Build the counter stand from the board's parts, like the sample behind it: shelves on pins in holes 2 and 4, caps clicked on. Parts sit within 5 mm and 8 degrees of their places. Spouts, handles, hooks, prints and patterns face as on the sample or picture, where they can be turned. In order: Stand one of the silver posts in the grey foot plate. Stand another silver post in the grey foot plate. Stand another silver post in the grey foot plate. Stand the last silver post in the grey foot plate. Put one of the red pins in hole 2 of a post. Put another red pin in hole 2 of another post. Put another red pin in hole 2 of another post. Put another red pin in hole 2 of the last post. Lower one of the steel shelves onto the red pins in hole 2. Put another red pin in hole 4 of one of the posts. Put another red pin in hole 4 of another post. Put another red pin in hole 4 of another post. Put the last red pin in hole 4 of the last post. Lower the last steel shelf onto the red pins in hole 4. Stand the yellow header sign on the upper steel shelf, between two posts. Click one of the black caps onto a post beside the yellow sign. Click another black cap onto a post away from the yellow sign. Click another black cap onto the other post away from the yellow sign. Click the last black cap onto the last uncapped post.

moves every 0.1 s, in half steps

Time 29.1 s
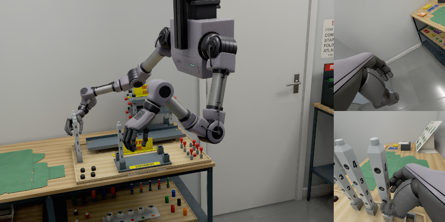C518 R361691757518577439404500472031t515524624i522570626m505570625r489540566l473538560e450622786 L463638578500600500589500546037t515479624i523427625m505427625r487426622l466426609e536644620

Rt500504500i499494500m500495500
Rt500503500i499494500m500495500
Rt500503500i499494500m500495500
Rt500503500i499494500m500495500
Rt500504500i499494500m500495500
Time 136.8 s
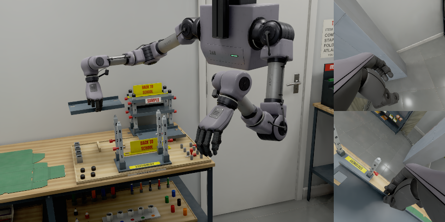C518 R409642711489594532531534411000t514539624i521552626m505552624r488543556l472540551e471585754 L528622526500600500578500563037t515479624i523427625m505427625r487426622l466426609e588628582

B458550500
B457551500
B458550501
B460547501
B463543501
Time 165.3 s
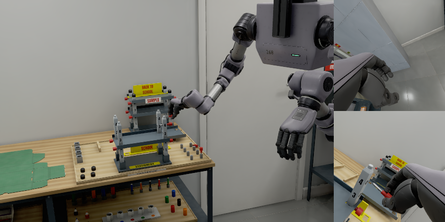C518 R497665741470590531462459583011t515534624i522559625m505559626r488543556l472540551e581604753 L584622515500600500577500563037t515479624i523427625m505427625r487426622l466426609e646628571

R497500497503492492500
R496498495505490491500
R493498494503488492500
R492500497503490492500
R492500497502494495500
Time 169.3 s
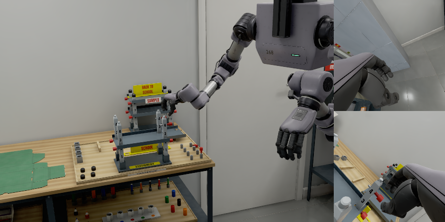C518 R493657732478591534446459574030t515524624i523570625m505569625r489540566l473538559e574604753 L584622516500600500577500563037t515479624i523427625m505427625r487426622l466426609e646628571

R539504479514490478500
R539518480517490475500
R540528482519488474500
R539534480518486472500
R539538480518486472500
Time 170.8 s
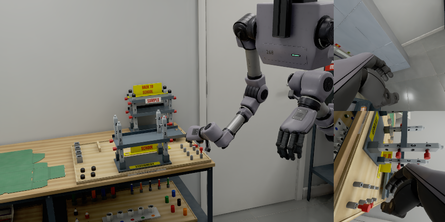C518 R527695716518559579405490529030t515524624i523570625m505569625r489540566l473538559e602629710 L584622515500600500577500563037t515479624i523427625m505427625r487426622l466426609e646628571

R531554491514490478500
R525542493510492483500
R515528495507496486500
R506514499503498492500
hold
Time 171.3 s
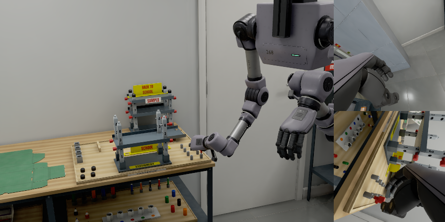C518 R532703714521550584403500524030t515524624i523570625m505569625r489540566l473538559e602631703 L584622515500600500577500563037t515479624i523427625m505427625r487426622l466426609e646628571

hold
R500500500
hold
R501502502
R501504506
R501506513501500502500
R504508518
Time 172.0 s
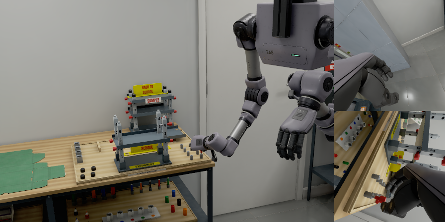C518 R532704716520550584403500524030t515524624i523570625m505569625r489540566l473538559e601631704 L584622515500600500577500563037t515479624i523427625m505427625r487426622l466426609e646628571

R505512522
R505512522
R504510520t500503500i500499500m500498500
R503508512t500505500i500497500m500496500
R501506506m500496500
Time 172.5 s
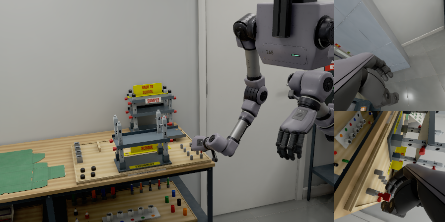C518 R534707721520550584403500524026t515527624i522568625m505567625r489540566l473538559e601630707 L584622515500600500577500563037t515479624i523427625m505427625r487426622l466426609e646628571

R501502502t500504500i500497500m500496500
Rt500504500i500497500m500496500
Ri500497500m500496500
Rt500503500i500497500m500496500
Rt500504500i500497500m500496500
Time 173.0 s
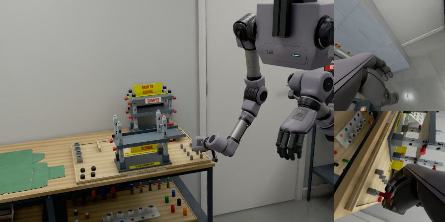C518 R534707721520550584403500524016t515532624i522564625m505562625r489540566l473538559e601630707 L584622515500600500577500563037t515479624i523427625m505427625r487426622l466426609e646628571

Rt500499500i500497500m500501500
R500498500i500497501
R500492500i500496501
R500482500t501506498i500499499m500497499
R500468500t501512497i500498498m500494498r500501498l500500498
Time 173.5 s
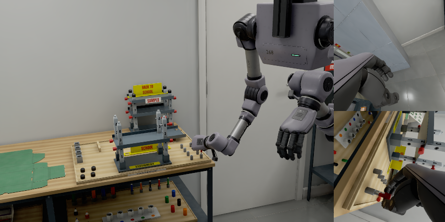C518 R534706721520550584403500524016t515530625i522561626m505563625r489540566l473538559e602630708 L584622515500600500577500563037t515479624i523427625m505427625r487426622l466426609e646628571

R497458497t501517495i500495497m500492497r500500497
R490450493498498496500t501514496r500500497l500500497
R478446484494494492500i499493498r500500497
R466446471491490484500r500500497l500500498
R453448457487486480500r500500497l500500498
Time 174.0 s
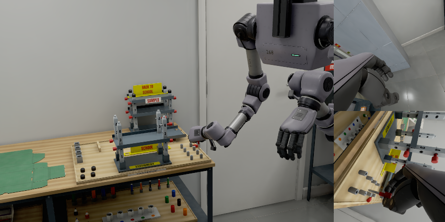C518 R529692718520552583402507519012t515534624i522561625m505561625r489540561l473538556e605628712 L584622516500600500577500563037t515479624i523427625m505427625r487426622l466426609e646628571

R439452446483484477500
R433458442483484477500r500501497l500501498
R425462439481482476500
R421466441481482476500
R417468445482480475500r500501498l500501498
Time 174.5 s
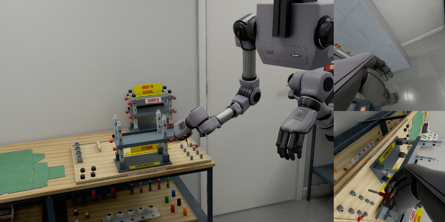C518 R510681702520562576405531500012t515534624i522561625m505561625r488541557l473539553e591631708 L584622515500600500577500563037t515479624i523427625m505427625r487426622l466426609e646628571

R416472448482480475500
R414474448482480475500
R418478453485482476500
R430482461487486480500
R448486471488492483500
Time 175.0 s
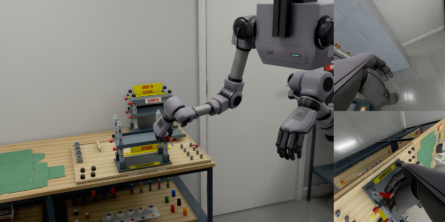C518 R490675689522567571415549480012t515534624i522561625m505561625r488542556l472539551e567631700 L584622515500600500577500563037t515479624i523427625m505427625r487426622l466426609e646628571

R468492481493496490500
R484496489496498495500
hold
R498500501
hold
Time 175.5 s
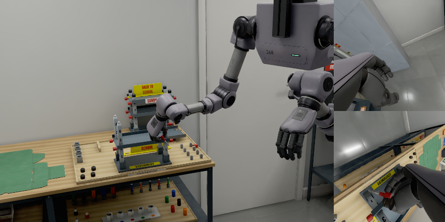C518 R484674686525569568419553475012t515534624i522561625m505561625r488542556l472539551e561630698 L584622515500600500577500563037t515479624i523427625m505427625r487426622l466426609e646628571

hold
B500497502
B501486510
B502471522
B504457532
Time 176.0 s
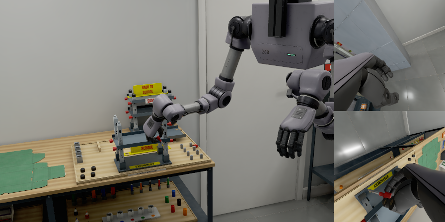C518 R477674685521569569420553472012t515534624i522561625m505561625r488542556l472539551e555630700 L584622520500600500575500567037t515479624i523427625m505427625r487426622l466426609e645628576

B504448539
B505446541
B504448539
B504456533
B502469524
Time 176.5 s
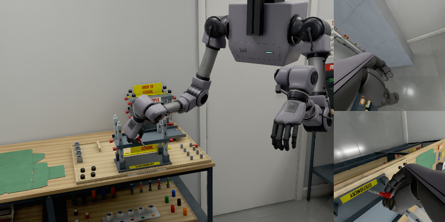C518 R454674683511569572425553461012t515534624i522561625m505561625r488542556l472539551e529630708 L583622534500600500565500576037t515479624i523427625m505427625r487426622l466426609e636628598

B501485512
B499492506
Ri500495498m500492497r500501500l500501499 B497484512
B496469524
B495455535
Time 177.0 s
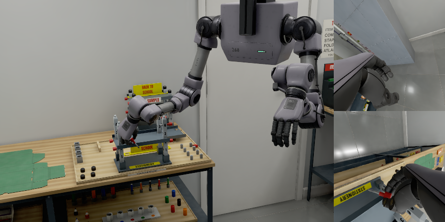C518 R448674681508569572427553457012t515534624i522561625m505560625r488543556l472540551e519630712 L584622539500600500561500580037t515479624i523427625m505427625r487426622l466426609e632628608

B494448540
B494445542
B495450538
B495460530
B497474521
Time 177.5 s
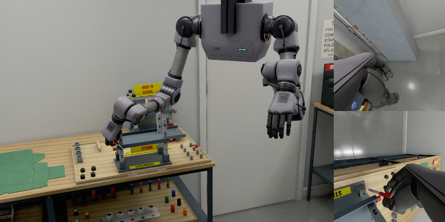C518 R427674678497569572434553447012t515534624i522561625m505560625r488543556l472540550e496630718 L584622558500600500548500588037t515479624i523427625m505427625r487426622l466426609e622628632

B499489509
hold
hold
hold
hold
hold
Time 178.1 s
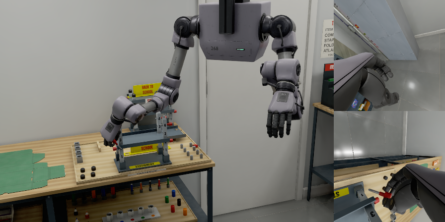C518 R427674678497569572435553446012t515534624i522561625m505560625r488543556l472540550e493630719 L584622559500600500547500588037t515479624i523427625m505427625r487426622l466426609e621628634

R494498498498498496500
R488496496498496492500
R480494494496494488500
R474494495492490482500
R468492497489488474500
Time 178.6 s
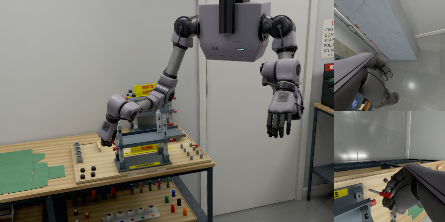C518 R423673677499572570443557441012t515534624i522561625m505560625r488543556l472540550e487627720 L584622559500600500547500588037t515479624i523427625m505427625r487426622l466426609e621628634

R466490499489486470500
R472488501489484470500
R476490503489482470500
R478490504489484470500
R482490506487484470500
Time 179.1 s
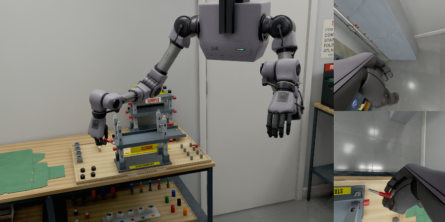C518 R416670677511577563470563428012t515534624i522561625m505560625r488543556l472540550e471619722 L584622559500600500547500588037t515479624i523427625m505427625r487426622l466426609e621628634

R486492508487484470500
R488492512489484470500
R488490514489486470500t500513496i500495499m500492496
R490490516489486468500
R492490522491484468500
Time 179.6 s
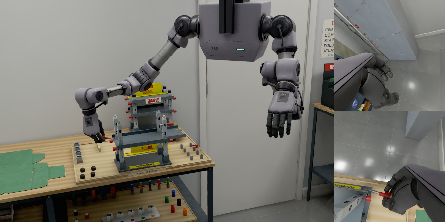C518 R413668680524578558500560420012t515534624i522561625m505560625r488543556l472540550e460611723 L584622559500600500547500588037t515479624i523427625m505427625r487426622l466426609e621628634

R497490526491484470500
R501492526491488474500
R503494526494490478500
R504496520494492484500t501511497i500497499
R504498514496494490500t501509497m500494497
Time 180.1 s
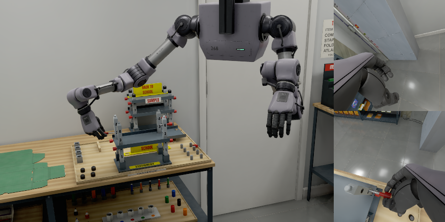C518 R414666687535575555523551417012t515534624i522561625m505560624r488543556l472540550e455606723 L584622559500600500547500588037t515479624i523427625m505427625r487426622l466426609e621628634

hold
R500498502
R500498500t500509498
hold
hold
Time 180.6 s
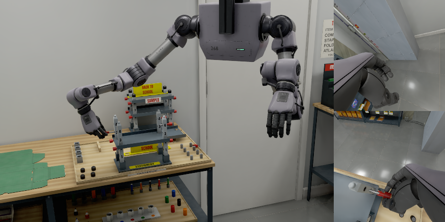C518 R414666688536575556525550417013t515533624i522561625m505560624r488543556l472540550e455605723 L584622559500600500547500588037t515479624i523427625m505427625r487426622l466426609e621628634

hold
R502500500500500498500
R504500502502500496500
R504500502502500494500
R506500504502502494500
